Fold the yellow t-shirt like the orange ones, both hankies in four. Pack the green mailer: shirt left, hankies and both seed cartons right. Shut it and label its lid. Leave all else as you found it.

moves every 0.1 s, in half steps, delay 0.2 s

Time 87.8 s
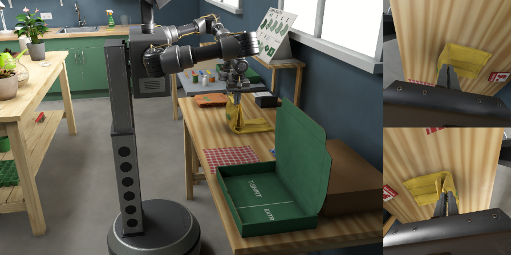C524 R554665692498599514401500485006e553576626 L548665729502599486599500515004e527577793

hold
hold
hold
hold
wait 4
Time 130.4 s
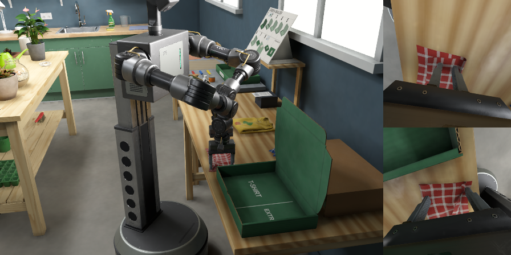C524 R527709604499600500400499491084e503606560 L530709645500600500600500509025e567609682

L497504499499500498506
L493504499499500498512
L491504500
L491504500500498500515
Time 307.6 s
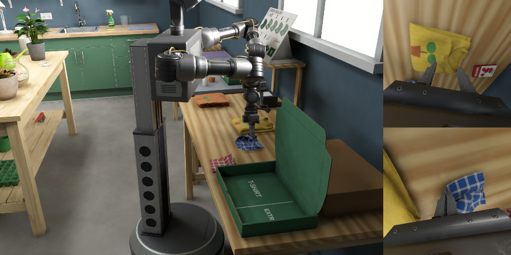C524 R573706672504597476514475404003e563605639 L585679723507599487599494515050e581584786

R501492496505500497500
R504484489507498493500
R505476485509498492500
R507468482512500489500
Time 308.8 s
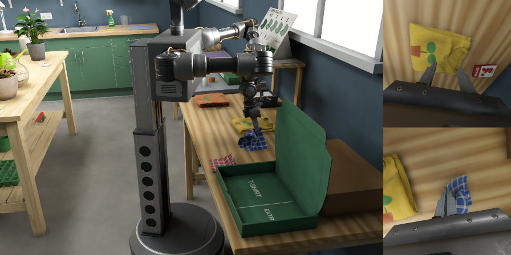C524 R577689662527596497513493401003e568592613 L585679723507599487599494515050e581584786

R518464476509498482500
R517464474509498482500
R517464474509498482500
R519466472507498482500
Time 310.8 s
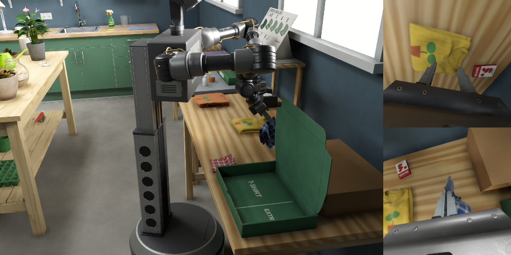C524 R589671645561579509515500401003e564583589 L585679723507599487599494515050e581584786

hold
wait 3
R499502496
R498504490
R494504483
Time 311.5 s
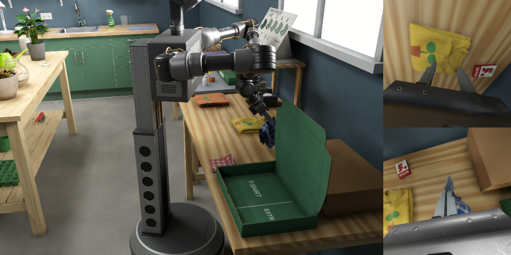C524 R589671645561579509515500401003e564583589 L585679723507599487599494515050e581584786

R494506479
R492508473
R492510469
R491510467
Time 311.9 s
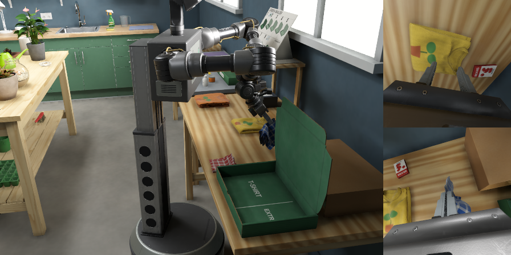C524 R588672641561579509515500401003e563584584 L585679723507599487599494515050e581584786

R492512469
R491512467
R492512469
R492520479497498505500
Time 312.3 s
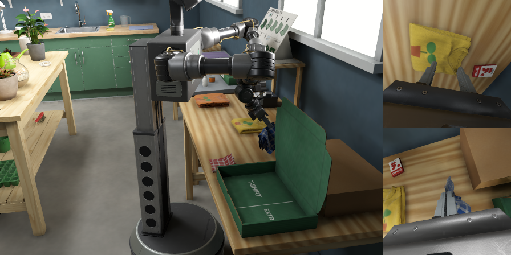C524 R587674635561579509515500401003e560587576 L585679723507599487599494515050e581584786

R493528493493494507500
R495530507492492510500
R497528517494492509500
R497528523492492512500
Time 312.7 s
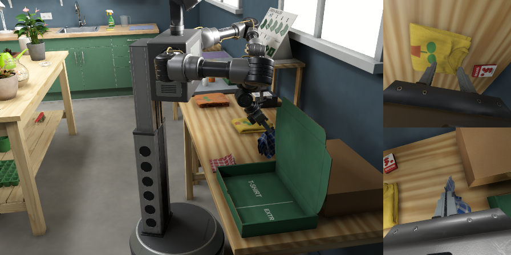C524 R585679631558581509518498402003e559591573 L585679723508599487599494515050e581584786

R497526525492492512500
R497522527492492512500e514498540
R498520529490490512500e517500542
R500518531491490514500e517498542 L500500500
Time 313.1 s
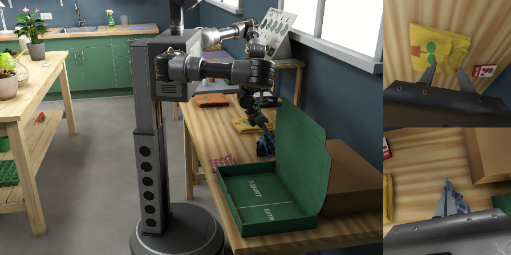C524 R585684636551586507523494403003e562593580 L585679723508599487599494515050e581584786

R498516531491490514500e512502540
R498516529490490512500
R498516531490488512500
R500518529491488514500
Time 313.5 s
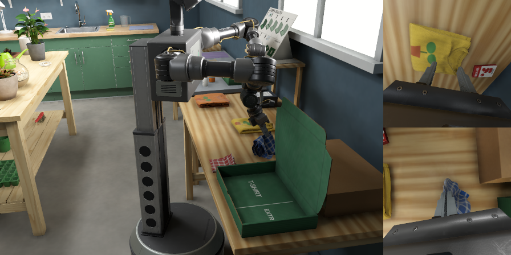C524 R585688642542591504531490405003e564593588 L585679723507599487599494515050e581584786

R500518529491490514500
R498518529489490515500
R498518529489488515500
R498518529489488515500
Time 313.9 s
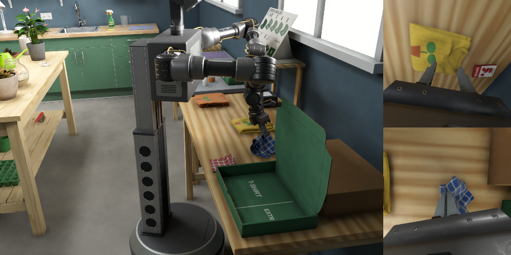C524 R584692648533595501539487409003e566595597 L585679723508599487599494515050e581584786

R500518529489488515500
R500518529489488515500
R500518529491488514500
R499518527491488514500
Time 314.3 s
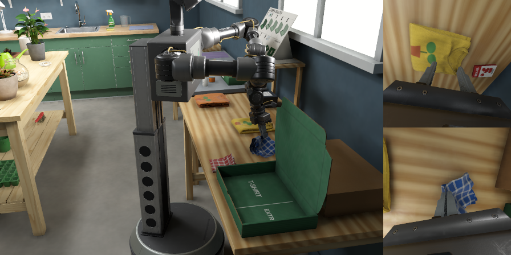C524 R584696654522597495549484414003e567597608 L585679723508599487599494515050e581584786

R499520525489488515500
R499520525489488515500
R499522525489488515500
R499522525489488515500
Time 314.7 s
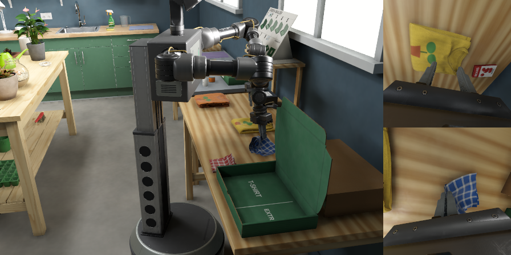C524 R584700660513599489557484420003e567600619 L585679723508599487599494515050e581584786

R499522525489488515500
R498516523492492510500
R498510523
R499506516
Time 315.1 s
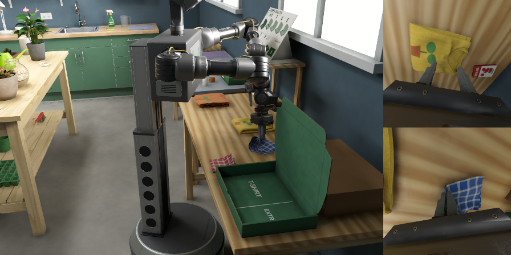C524 R584705665503598482565484426003e565604631 L585679723508599487599494515050e581584786

R500504512
hold
hold
hold
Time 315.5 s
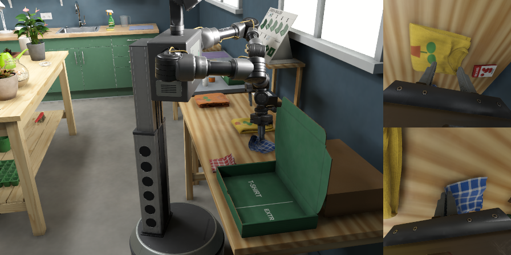C524 R584706668503598481566484426003e564605634 L585679723508599487599494515050e581584786

R498500502500500500510
R495498507502500502515
R493498507504500501500
R493500507504500501520
R493500507
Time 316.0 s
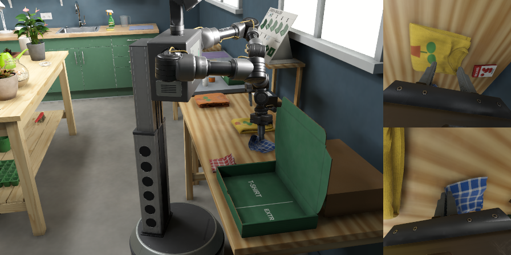C524 R584706669503598482566485426006e564605634 L585679723507599487599494515050e581584786

R493500507502500500500
R497498505502500500500
hold
hold
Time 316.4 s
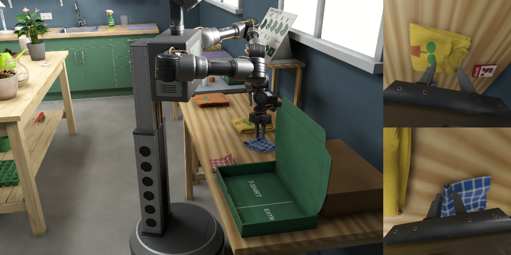C524 R582706671502599484566486426026e564605633 L585679723507599487599494515050e581584786

hold
R498492500
R498482500502500500500
R498472500504500501500
R498462498506500501500
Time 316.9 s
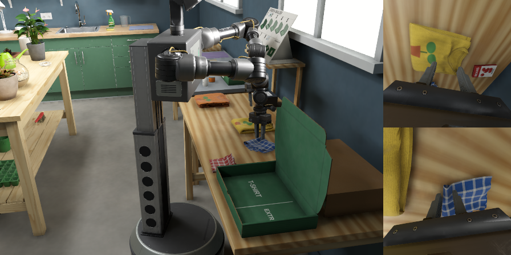C524 R582705671502599484566487426026e565603632 L585679723507599487599494515050e581584786

R494454493509498502500
R491448486511498502505
R487450474511498502500
R483454469511496502508
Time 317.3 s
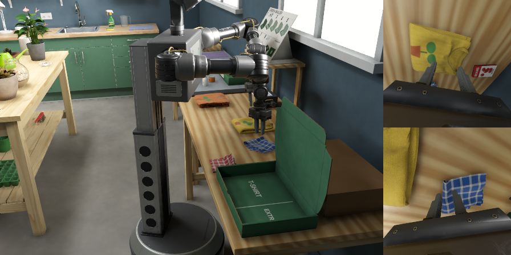C524 R581696670502599490567491426026e567597625 L585679723507599487599494515050e581584786

R482462469511496502500
R485468475509498502500e501472447
R488476482507498503500
R493482487
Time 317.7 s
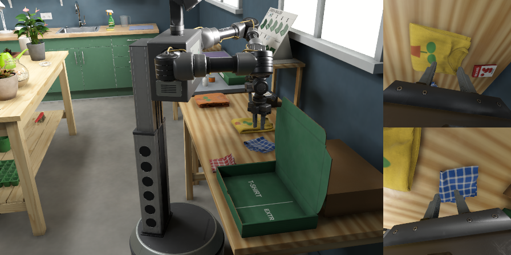C524 R578687664501600497568497427034e567591612 L585679723507599487599494515050e581584786

R494492493502500502500
hold
hold
hold
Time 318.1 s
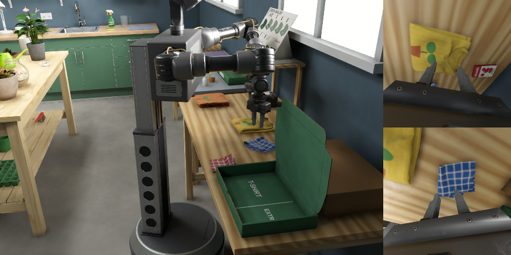C524 R577684662500600500569500427034e567589608 L585679723507599487599494515050e581584786

R501502496500504500500
R502502489500510500500
R503504483500516500500
R504506481500522500500
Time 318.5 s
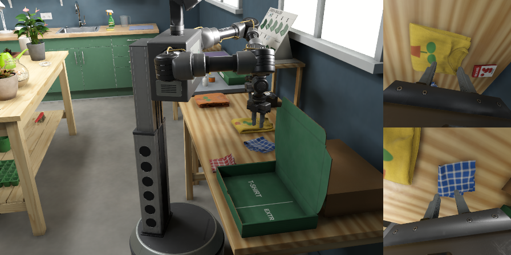C524 R577685661500600500566500425034e567589607 L585679723507599487599494515050e581584786

R505508474500528500500
R506510470500532500500
R508510468500534500500
R508510468500536500500
